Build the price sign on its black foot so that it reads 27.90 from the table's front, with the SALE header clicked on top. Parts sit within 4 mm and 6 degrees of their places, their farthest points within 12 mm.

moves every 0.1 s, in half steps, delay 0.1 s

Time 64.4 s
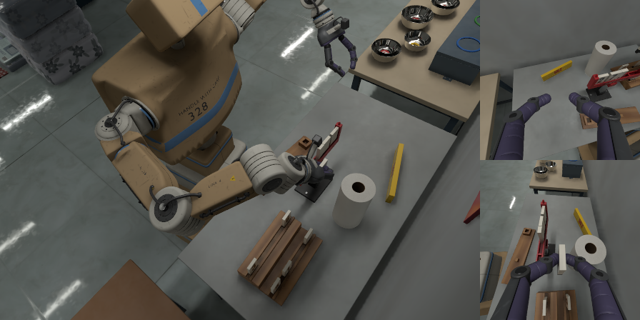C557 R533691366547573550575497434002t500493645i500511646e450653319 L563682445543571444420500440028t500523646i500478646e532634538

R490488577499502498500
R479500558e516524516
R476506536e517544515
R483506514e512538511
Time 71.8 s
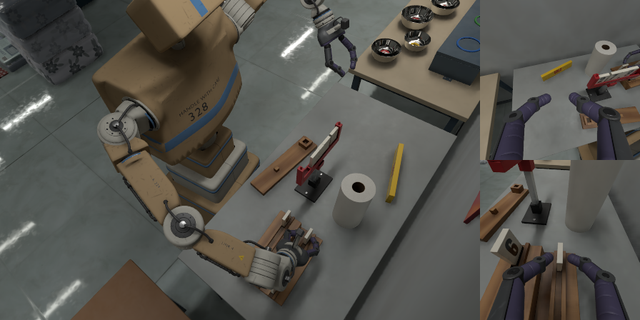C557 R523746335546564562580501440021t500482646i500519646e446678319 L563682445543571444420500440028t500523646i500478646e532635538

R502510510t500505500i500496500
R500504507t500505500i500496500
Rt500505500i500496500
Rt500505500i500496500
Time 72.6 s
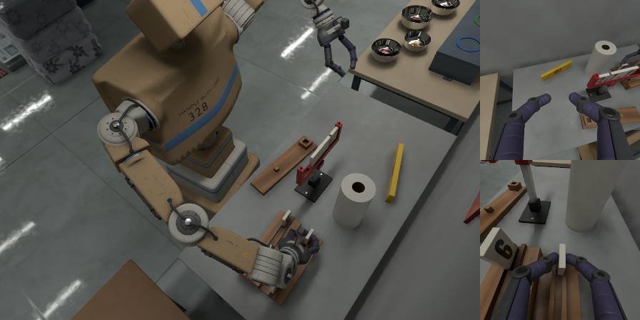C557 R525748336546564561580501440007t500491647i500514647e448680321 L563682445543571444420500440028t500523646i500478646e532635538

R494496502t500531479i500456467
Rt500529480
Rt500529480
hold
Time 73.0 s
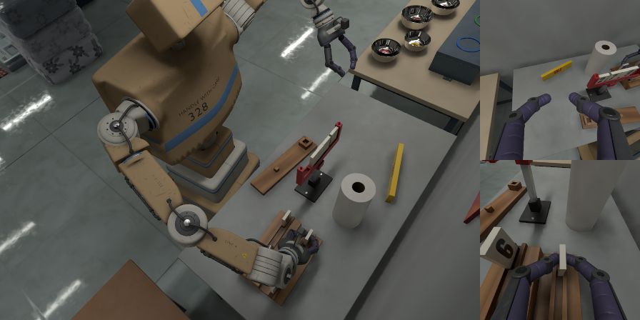C557 R524748336546564561580501440002t500493644i500512645e448680321 L563682445543571444420500440028t500523646i500478646e532635538

Rt500528481
R497486502
R497468502
R496452501
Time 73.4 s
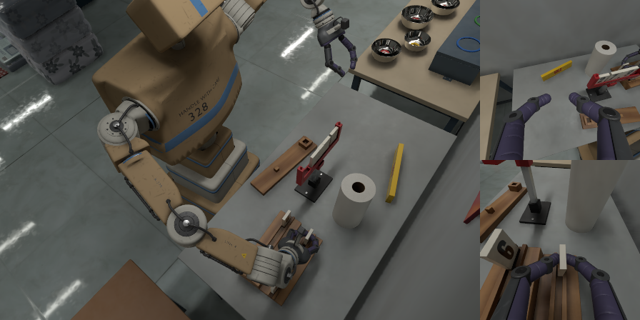C557 R525747336546564561580501440002t500493644i500512645e448680321 L563682445543571444420500440028t500523646i500478646e532635538

R494446502
R496438505e479472480
R496432508499500498500e478474479
R495420518499502498500e475478478
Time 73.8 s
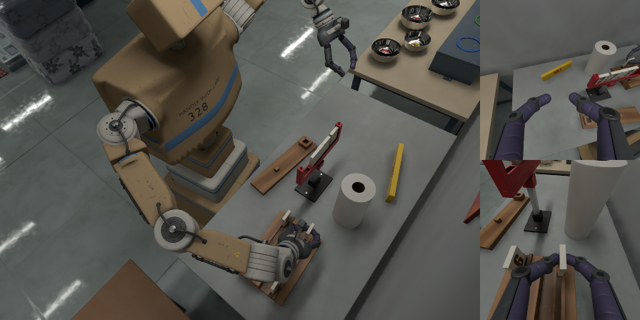C557 R525735337546565561580500440002t500493644i500512645e443676316 L563682445543571444420500440028t500523646i500478646e532635538

R497410534500504500500
R496404547500504500500
R496404554499504498500
R497406563499504498500
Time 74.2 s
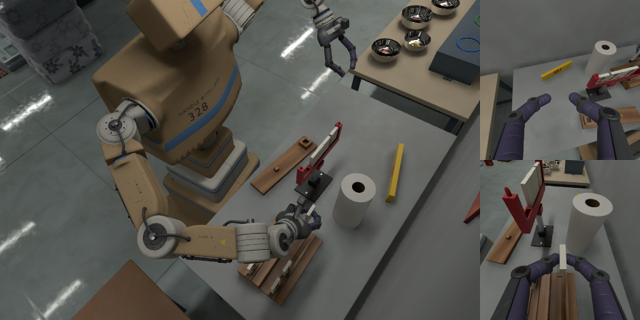C557 R524716344548565559578499437002t500493644i500512645e437671311 L563682445543571444420500440028t500523646i500478646e532635538

R496410568501504497500
R497412573501504497500
R496416576499504498500
R497426580499504498500e528468512
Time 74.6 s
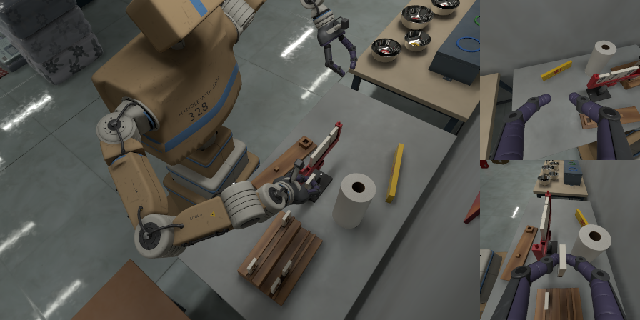C557 R524697359552565556575497434002t500493644i500512645e437668311 L563682445543571444420500440028t500523646i500478646e532635538

R496440583500504500500
R496466568500504500500
R496498544
R498512521
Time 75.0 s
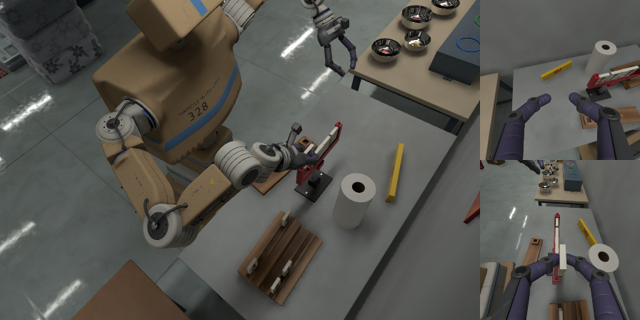C557 R524688374553565553573496432002t500493644i500512645e443662314 L563682445543571444420500440028t500523646i500478646e532635538

R496508508502500499500
R497500502
hold
hold
hold
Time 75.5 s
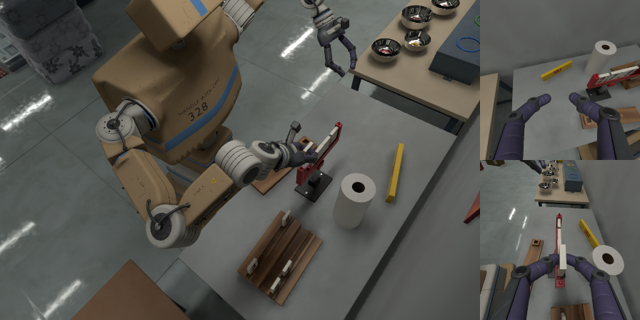C557 R525689376554565554573496432002t500493644i500512645e444664314 L563682445543571444420500440028t500523646i500478646e532635538

hold
R498500497
hold
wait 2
R498516501
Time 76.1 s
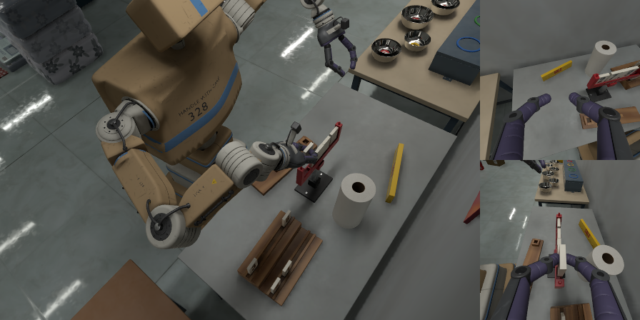C557 R525690376554565554573496432002t500493644i500512645e444664314 L563682445543571444420500440028t500523646i500478646e532635538

R499534503497500499500
R498544501
R497546499
R495542496
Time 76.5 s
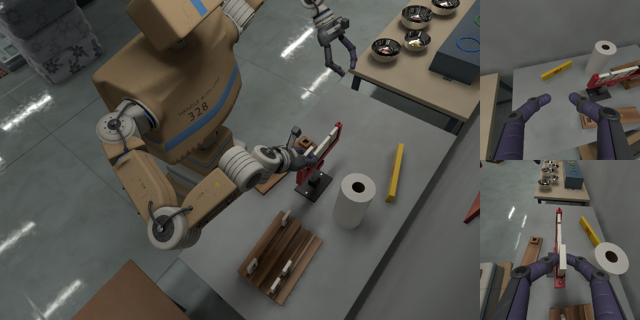C557 R525696376554566553573495432002t500493644i500512645e444668315 L563682445543571444420500440028t500523646i500478646e532635538

R495534496
R495524496t500528482i500456467
R496518498
R497516499
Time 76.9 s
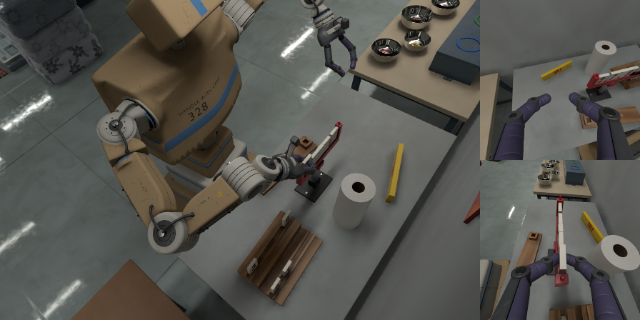C557 R525704376554566553573495432002t500493644i500512645e442673314 L563682445543571444420500440028t500523646i500478646e532635538

R496518501
R497520499
R497520499
R497512499
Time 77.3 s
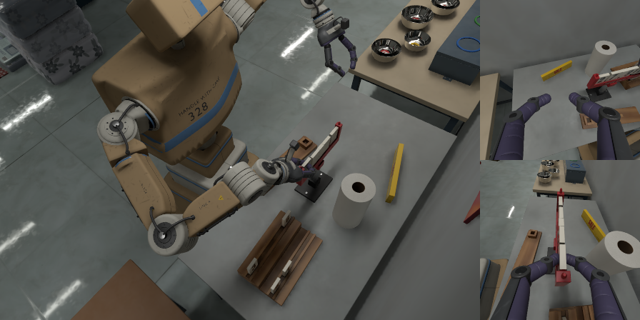C557 R524709376554566553573495432002t500493644i500512645e441676315 L563682445543571444420500440028t500523646i500478646e532635538

hold
hold
R498498501t500522487i500464477
R498496501t500508496i500486494
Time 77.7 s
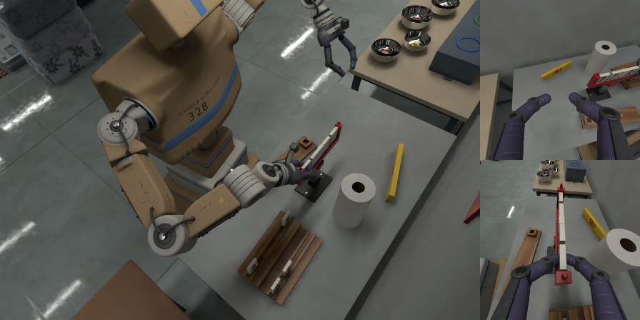C557 R524710375554565553573495432002t500493644i500512645e440677315 L563682445543571444420500440028t500523646i500478646e532635538

Rt500499500i500501500
R498494501t500497500i500503500
Rt500496500i500505500
R497492499t500487500i500509500
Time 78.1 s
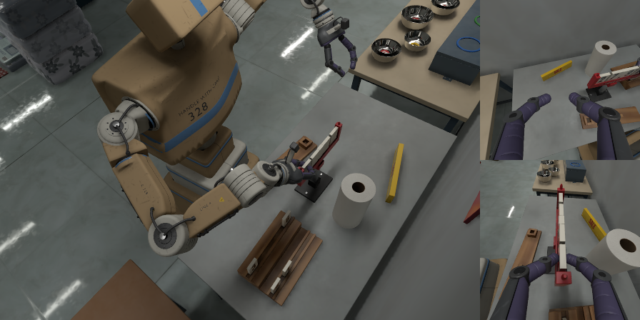C557 R525710376554566553573495432008t500490645i500515646e441677315 L563682445543571444420500440028t500523646i500478646e532635538

R496482498t500488501
R492472496i500504501
R489464491t500497501
R485460489
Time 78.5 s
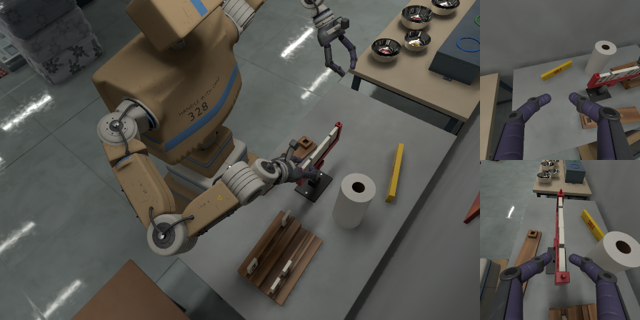C557 R524706375554566553573495432027t500478646i500522646e441675314 L563682445543571444420500440028t500523646i500478646e532635538

R480456482
R475454478
R478460479
R483474485
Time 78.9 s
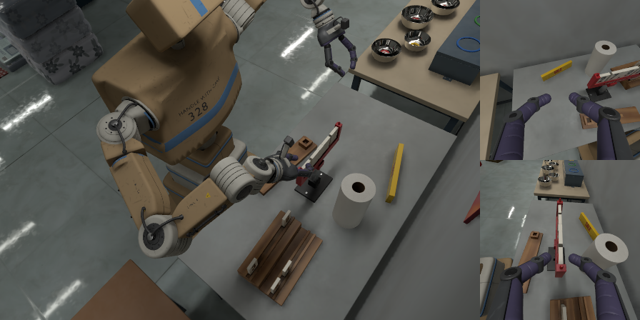C557 R520697371554565553573495432027t500478646i500522647e438670312 L563682445543571444420500440028t500523646i500478646e532635538

R490484492
hold
hold
hold
B499501498
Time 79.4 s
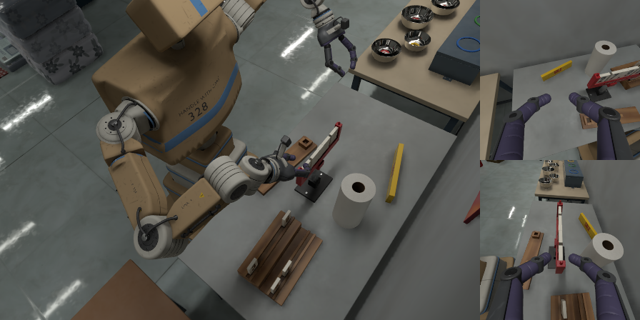C557 R518695370554565553573495432027t500478646i500522647e437668311 L563682445543571444420500440028t500523646i500478646e532635538

B497505494
B493511487
B490518479
B487524472
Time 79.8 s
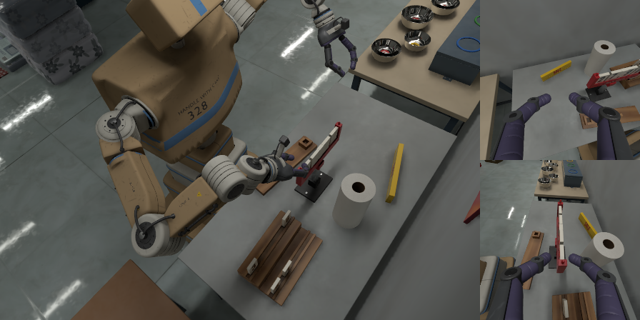C557 R517695370555565552572495431027t500478646i500522647e434668313 L563682445541571443419500441028t500523646i500478646e534635539

B484529466
B481535459
B478541453
B476545448
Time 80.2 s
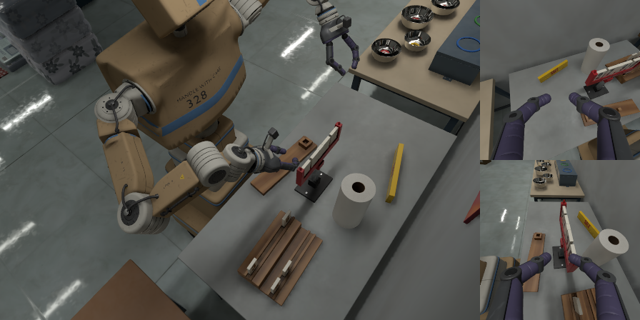C557 R511695376560565546564495424027t500478646i500522647e423668328 L564682446536571439414500449028t500523646i500478646e544635542

B474548445
B472552440
B471555437
B471556435
